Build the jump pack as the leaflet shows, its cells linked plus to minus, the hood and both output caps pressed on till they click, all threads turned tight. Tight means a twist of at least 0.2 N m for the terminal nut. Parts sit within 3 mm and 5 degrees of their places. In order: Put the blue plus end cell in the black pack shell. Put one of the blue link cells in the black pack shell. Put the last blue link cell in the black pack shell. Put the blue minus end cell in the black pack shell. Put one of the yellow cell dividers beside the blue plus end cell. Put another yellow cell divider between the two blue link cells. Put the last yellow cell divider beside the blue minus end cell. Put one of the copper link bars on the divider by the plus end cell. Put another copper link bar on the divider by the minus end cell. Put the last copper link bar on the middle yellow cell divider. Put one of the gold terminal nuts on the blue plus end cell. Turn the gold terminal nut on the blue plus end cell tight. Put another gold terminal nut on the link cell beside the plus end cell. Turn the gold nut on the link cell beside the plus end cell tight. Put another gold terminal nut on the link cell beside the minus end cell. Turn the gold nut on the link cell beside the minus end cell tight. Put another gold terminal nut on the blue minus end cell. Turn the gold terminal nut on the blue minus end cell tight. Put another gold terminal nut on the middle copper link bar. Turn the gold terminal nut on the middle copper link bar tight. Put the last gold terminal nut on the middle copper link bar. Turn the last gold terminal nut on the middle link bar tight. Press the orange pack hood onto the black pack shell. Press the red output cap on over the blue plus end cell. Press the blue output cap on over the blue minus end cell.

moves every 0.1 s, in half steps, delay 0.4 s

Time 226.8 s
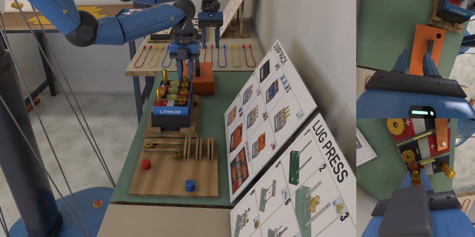C530 R497614513500600500402500521025e427556475 L523603561499591459400500502041e445545571

hold
hold
R498478492500496500500
R500462480500486500500
R499468445500466500500
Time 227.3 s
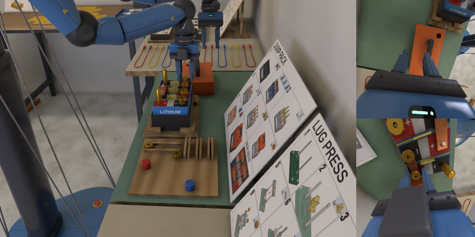C530 R498614513500600500402500522033e427556475 L523603561499591459400500502041e445545571

R496484413500446500503
R491494398500436500500
R484502395498432500500
R476506395498428500500
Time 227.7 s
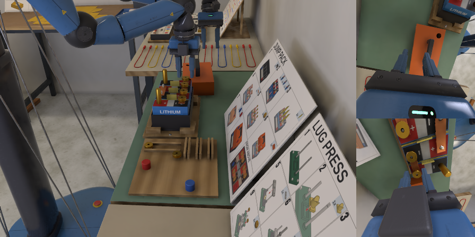C530 R498609510500600500401500513033e427556474 L523603562499591459400500502041e445545571

R469506398498428500500
R460506404498428500500
R452508408500428500500
R443510412500428500500
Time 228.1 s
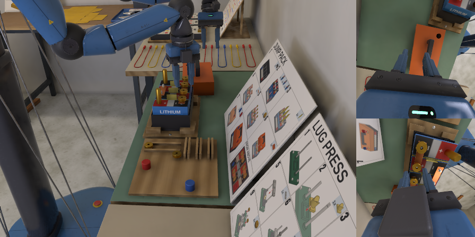C530 R495608487500600500406500465036e421561464 L523602561499591459400500502041e445545571

R437514415498430500500
R435526422498434500500
R435540432498440500500
R447558452498454500500
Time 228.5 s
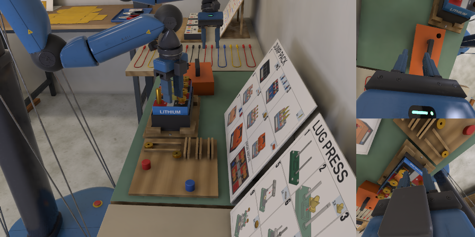C530 R486609466500600501438501421036e410566456 L523603562499591459400500502041e445545571

R463566469498468500500
R480556484498484500500
R495536495
R500518500
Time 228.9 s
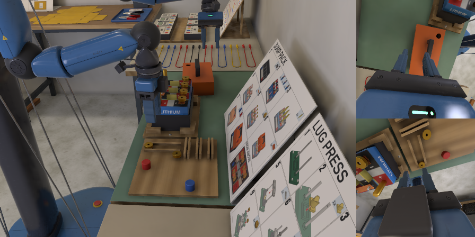C530 R472616450500600501481501402036e395569452 L523602561499591459400500502041e445545571

R500506500500500500500
hold
hold
R498518500
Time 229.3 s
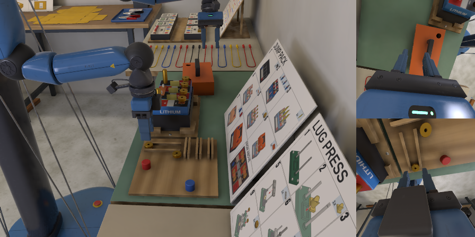C530 R469627447500600500491500400036e389569452 L523602561499591459400500502041e445545571

R498538500
R500538500
R500528500
R500514500
hold
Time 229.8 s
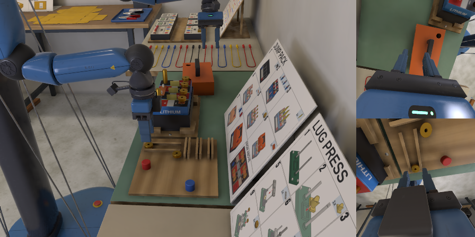C530 R469629447500600500491500400036e389569452 L523602561499591459400500502041e445545571

hold
R498500500500500500477
hold
hold
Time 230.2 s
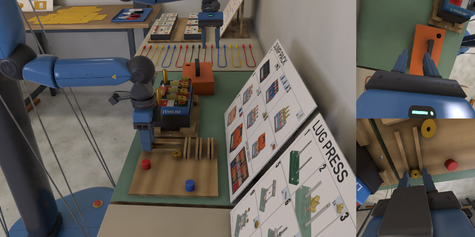C530 R469635447500600500491500400036e389569452 L523603561499591459400500502041e445545571

R500500500
hold
R500500500
hold
hold
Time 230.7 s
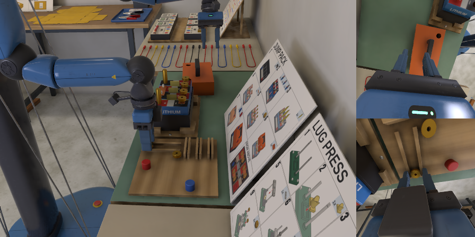C530 R469635447500600500491500400032e389569452 L523603561499591459400500502041e445545571

R501480504500492500500
R500460510500480500500
R501452524500458500500
R498454537500436500500
R493460544500426500500
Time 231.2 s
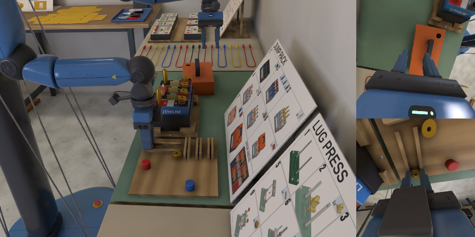C530 R469635447500600500492500400025e389569452 L523602561499591459400500502041e445545571

R489466545500422500500
R487468546500422500500
R485470546500422502500
R483472546500422502500
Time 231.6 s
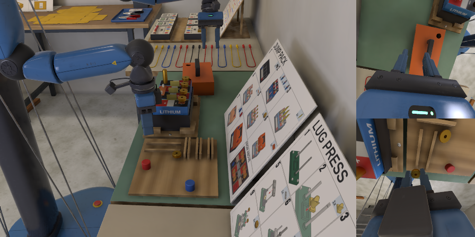C530 R468625453500600500529500404025e388569452 L523603561499591459400500502041e445545571

R483474546500422500500
R487474546500422500500
R491474545500422500500
R495474544502422502500
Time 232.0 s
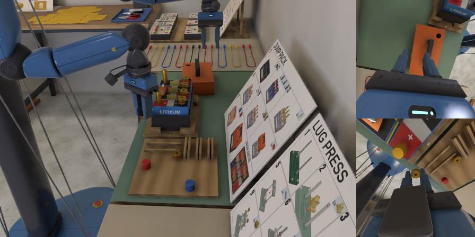C530 R465618464500600499578500437025e387569452 L523602561499591459400500502041e445545571

R501474543502422502500
R509474541500422500500
R516474539500422500500
R528476537500422500500
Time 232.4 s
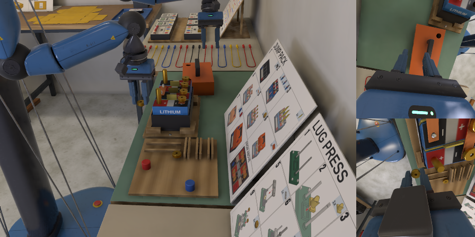C530 R463613474500600499600500492025e387569452 L523602561499591459400500502041e445545571

R538476533500422500500
R547476529500428500500
R550478522502438500500
R540484514502456500500
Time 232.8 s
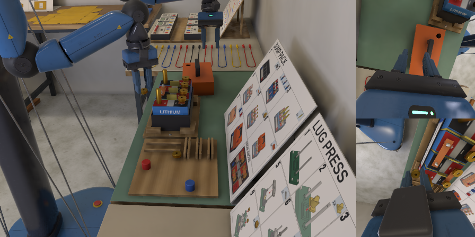C530 R465607483500600500587500550025e392569454 L523602561499591459400500502041e445545571

R526492509500474500500
R511496504500488500500
hold
hold
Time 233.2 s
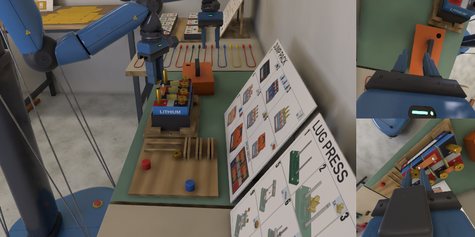C530 R475602488500600500551500586025e403567459 L523603562499591459400500502041e445545571

hold
R500518500
R500536500500500498500
R500534500
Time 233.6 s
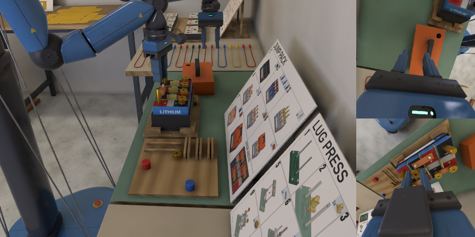C530 R478602489500600500544500590025e407566461 L523603561499591459400500502041e445545571

R500526500
R498518500
R498514500
R500512500
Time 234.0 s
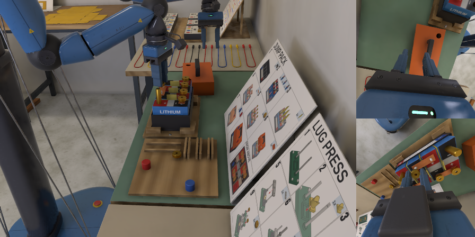C530 R477607489500600500544500590024e406567460 L523603561499591459400500502041e445545571

R500510500
hold
hold
R500504500500544500500
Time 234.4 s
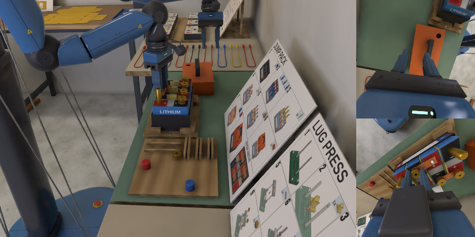C530 R477610489501600500544500590024e404567460 L523602561499591459400500502041e445545571

R500504500500588500500
R500504500500604500500
R500504500500604500500
R500504500500604500500
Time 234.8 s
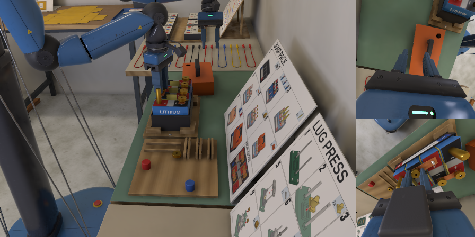C530 R478611489501600500548500588024e404567460 L523602561499591459400500502041e445545571

R500504500502606500500
R500504500502606500500
R500504500500606500500
R500504500500606500500
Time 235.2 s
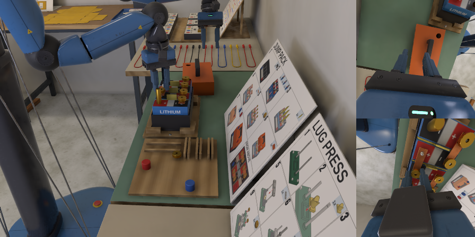C530 R478611489500600499595500530024e405567460 L523602561499591459400500502041e445545571

R500504500500606500500
R500504500500606500500
R500504500500606500500
R500504500502606500500
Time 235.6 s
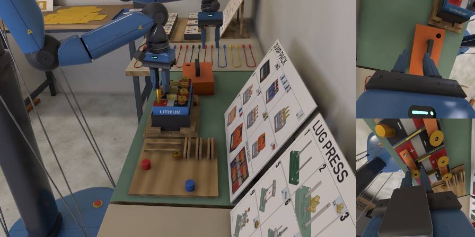C530 R478611489500600500588499453024e405567460 L523602561499591459400500502041e445545571

R500504500502606500500
R500502500500604500500
R500502500500604500500
R500504500500606500500
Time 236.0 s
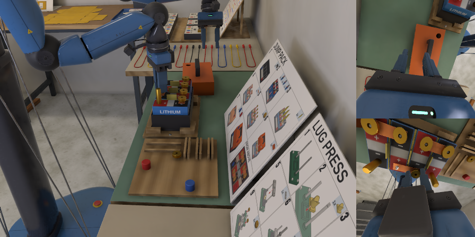C530 R477611489500600499537499407024e405567460 L523602561499591459400500502041e445545571

R500504500500606500500
R500502500500606500500
R500502500502606500500
R500502500502606498500
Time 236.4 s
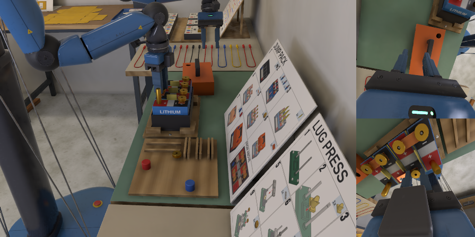C530 R478611489500600500451500413024e405567460 L523602561499591459400500502041e445545571

R500502500500606498500
R500502500500606500500
R500502500500606500500
R500502500500604500500
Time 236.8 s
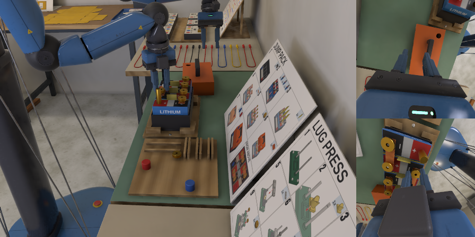C530 R477612489500600500404500474024e405567460 L523602561499591459400500502041e445545571

R500504500500598500510
R500504500500562500509
R500502500500522500500
hold
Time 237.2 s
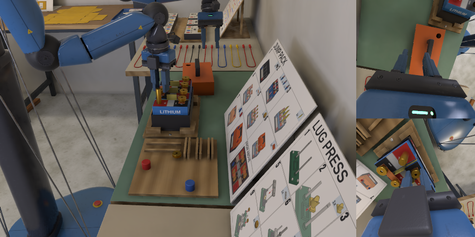C530 R478612489500600499414500550024e405567460 L523602561499591459400500502041e445545571

hold
hold
R498500500500494498500
R498500500500456500500
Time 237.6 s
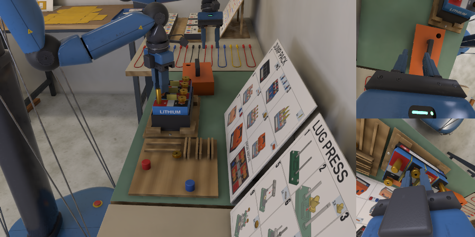C530 R478612489500600499438500578028e405567460 L523602561499591459400500502041e445545571

R500500500500414500500
R500500500500396500500
R500502500500394500500
R500502500500394500500
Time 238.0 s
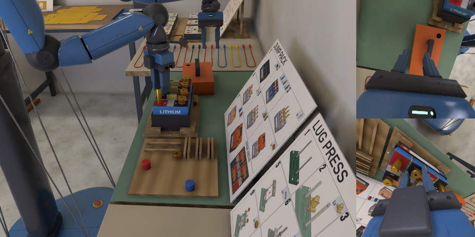C530 R477612489500600499433501574033e404567460 L523603561499591459400500502041e445545571

R500502498500394500500
R498502498500392500500
R498500500498394500500
R500500500498394500500
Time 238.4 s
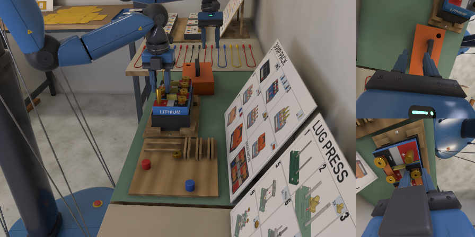C530 R478612489501600500400501506033e404567460 L523602561499591459400500502041e445545571

R500502500500392500500
R500502500500392500500
R500502500498394500500
R500500500498394500500
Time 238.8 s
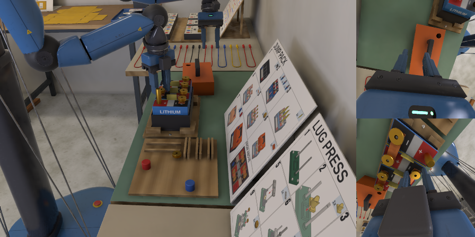C530 R477613489501600499427500432033e404567460 L523602561499591459400500502041e445545571

R500500500500394502500
R500500500500394502500
R500500500500394500500
R498500500500392500500
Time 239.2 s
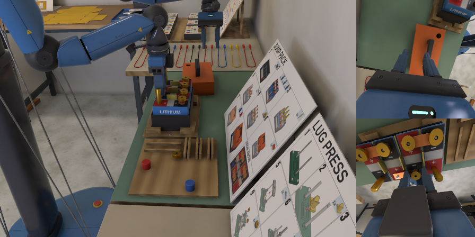C530 R477613489501600499499499400033e404567460 L523603561499591459400500502041e445545571

R498500500498392500500
R500500500498394500500
R500500500500394500500
R500500500500394500500
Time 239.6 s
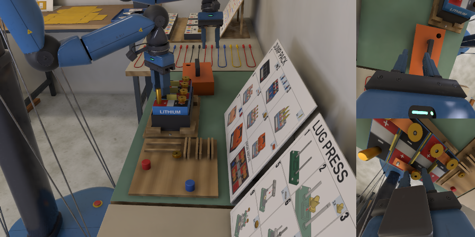C530 R478613489500600500572500431033e404567460 L523603561499591459400500502041e445545571

R500500500500392500500
R500500500500392500500
R498500498500394500500
R498500498500394500500
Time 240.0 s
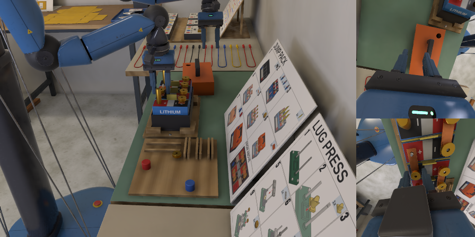C530 R478613489500600500600500505033e404567460 L523603561499591459400500502041e445545571

R500498500500394500500
R500498500500394500500
R500500500500400500479
R500500500500434500500
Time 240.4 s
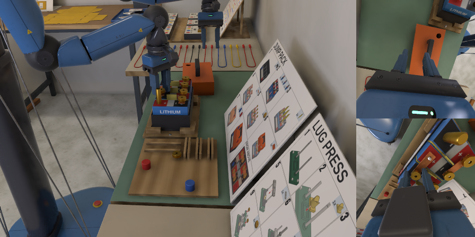C530 R477614489500600500572500569033e404567460 L523603561499591459400500502041e445545571

R500500500500472500500
hold
hold
hold
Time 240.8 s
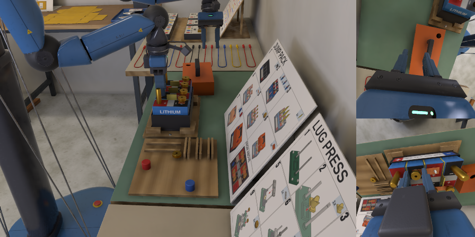C530 R478614489500600500496500600033e404567460 L523603561499591459400500502041e445545571

hold
hold
hold
R500498500500544500500
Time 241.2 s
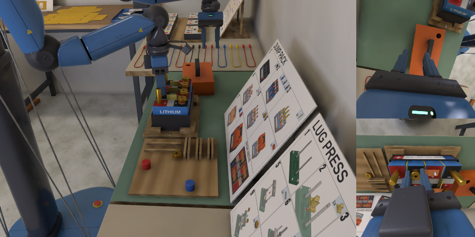C530 R478614489500600500490500599025e404567460 L523603561499591459400500502041e445545571

R500500500500590500500
R500500500500606500500
R500498500500606500500
R500498500500608498500
R500500500500608498500
R500500500500608500500
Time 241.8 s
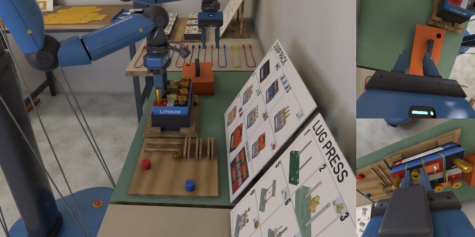C530 R478614489500600500533500595025e404567460 L523602561499591459400500502041e445545571

R500500500502608500500
R500500500502608500500
R500498500500608500500
R500498500500608500500
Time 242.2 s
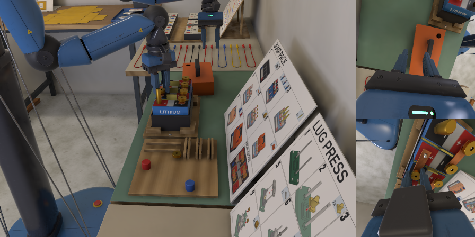C530 R478614489500600499587500550025e404567460 L523603561499591459400500502041e445545571

R500500500500606500500
R500500500500606498500
R500500500500608498500
R500500500500608500500
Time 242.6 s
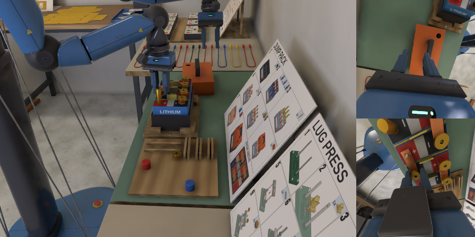C530 R477614489500600500592500461025e404567460 L523603561499591459400500502041e445545571

R500498500500606500500
R500500500500608500500
R500500500502608500500
R500500500502608498500
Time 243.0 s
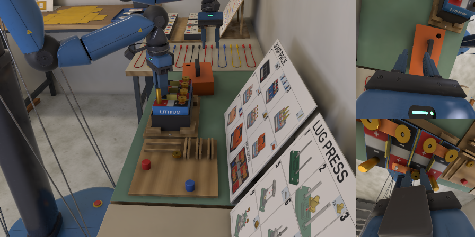C530 R477614489500600500544499410025e404567460 L523602561499591459400500502041e445545571

R500500500500608500500
R500498500500606500500
R500498500500606500500
R500498500500608500500
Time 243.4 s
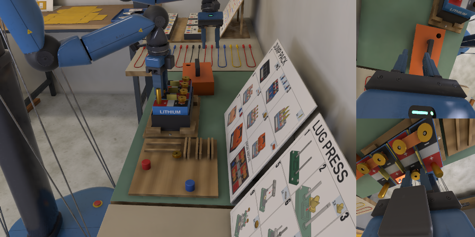C530 R477614489500600500456500410025e404567460 L523602561499591459400500502041e445545571

R500498500500608498500
R500498500500608498500
R500498500502608498500
R500498500502606498500
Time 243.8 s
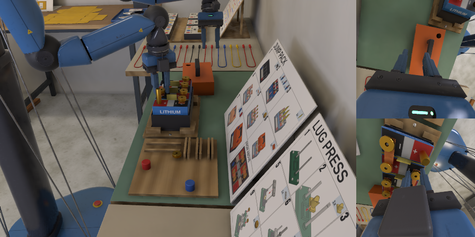C530 R477614489500600500408500461025e404567460 L523603561499591459400500502041e445545571

R500498500500600500510
R500498500500562500509
R500498500500522500500
hold
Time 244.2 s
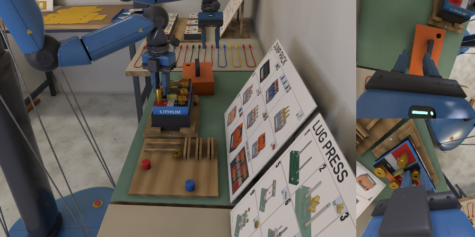C530 R478614489500600500409500541025e404567460 L523603561499591459400500502041e445545571

hold
hold
R498500498500492500500
R498500498500454500500
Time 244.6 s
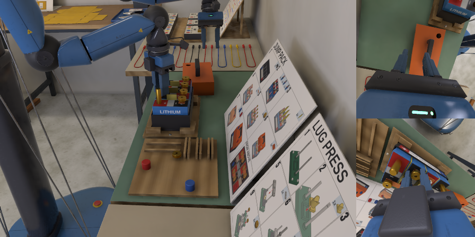C530 R478614489500600500438500579033e404567460 L523602561499591459400500502041e445545571

R498500500500414500500
R500500500500398500500
R500500500500394500500
R500500500500392500500
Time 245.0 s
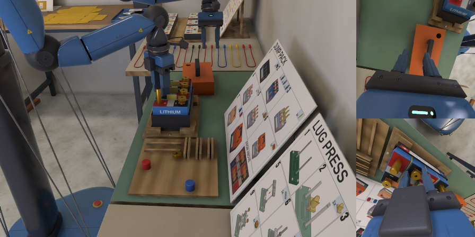C530 R478614489500600500433500574034e404567460 L523603561499591459400500502041e445545571

R500500500500392500500
R500500500498394500500
R500498500498394500500
R500498500500394500500
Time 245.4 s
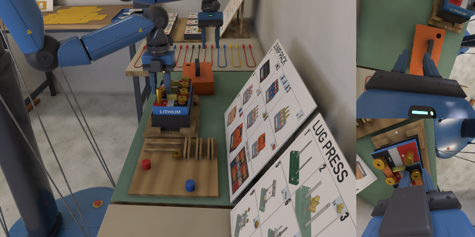C530 R478614489500600500400500506034e404567460 L523603561499591459400500502041e445545571

R498500500500394500500
R498500500500392500500
R500500500500392500500
R500500500500394500500
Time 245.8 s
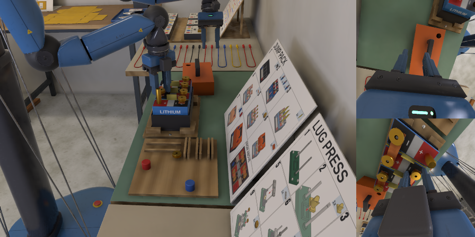C530 R478614489500600499427500432034e404567460 L523603561499591459400500502041e445545571

R500498500498394500500
R500498500498394500500
R500500500500394500500
R500500500500392500500
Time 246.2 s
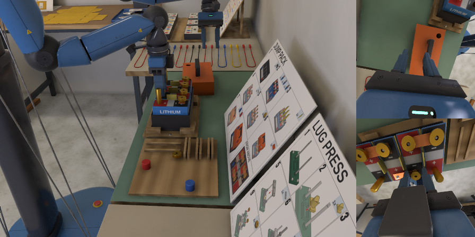C530 R477614489501600500500500400034e404567460 L523602561499591459400500502041e445545571

R500500500498392500500
R500498500498394500500
R498500500500394500500
R498500500500394500500
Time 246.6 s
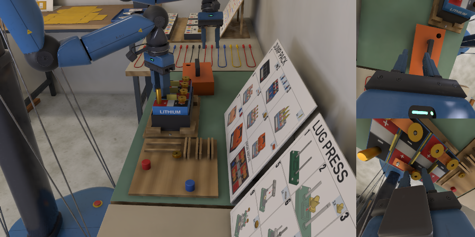C530 R478614489500600500572500431034e404567460 L523603561499591459400500502041e445545571

R500500498500394500500
R500498500500392500500
R500498500498392500500
R500500500498394500500
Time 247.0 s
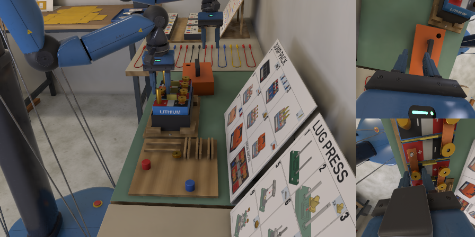C530 R478614489500600500600499495034e404567460 L523603561499591459400500502041e445545571

R500500500500394500500
R498500500500392500500
R498500500500400500479
R500500500500436500500
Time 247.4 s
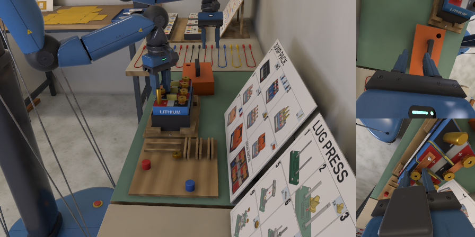C530 R478614489500600499565500576034e404567460 L523602561499591459400500502041e445545571

R500498500500472500500
hold
hold
hold
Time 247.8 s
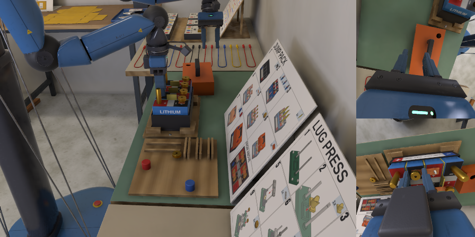C530 R477614489500600500502500600034e404567460 L523603561499591459400500502041e445545571

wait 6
R498498500500546500500
R498498500500590500500
R498498500500606500500
R498498500500606500500
